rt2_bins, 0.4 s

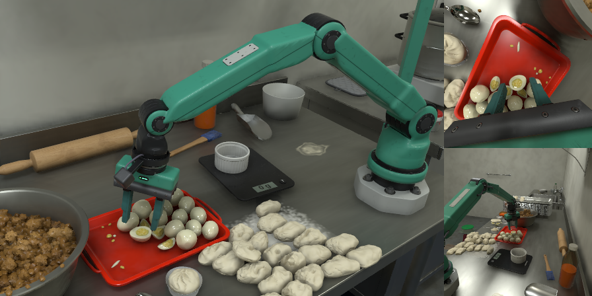R 546 312 61, 13 7 -99, 99 -4 12, 48. Camera 325 1003 619, 9 -87 -48, -99 -14 7

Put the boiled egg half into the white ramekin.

0 130 130 108 128 128 128 144
